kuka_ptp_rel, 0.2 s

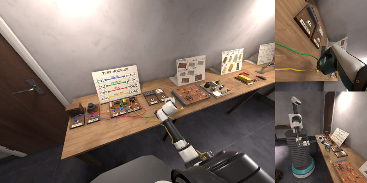R joints -1 22 102 -22 -66 13, 429 -465 75, -4 -58 -81, 97 -22 10, 5, tips 15 33 124, 16 61 125, 6 45 64, -10 42 57, -22 41 52. Torso joints 387. Base. Head -20 42. Camera 77 -33 694, 69 -25 -68, -34 -94 0

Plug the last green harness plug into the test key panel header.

PTP_REL {A1 1.02, A2 0.07, A3 1.46, A4 0.89, A5 -1.75, A6 11.20}
GRIP(0.0)
SET_thumb({thumb_x 0.5, thumb_y 1.0, thumb_z -0.4})
SET_little({little_x -0.6, little_y 0.5, little_z -1.0})
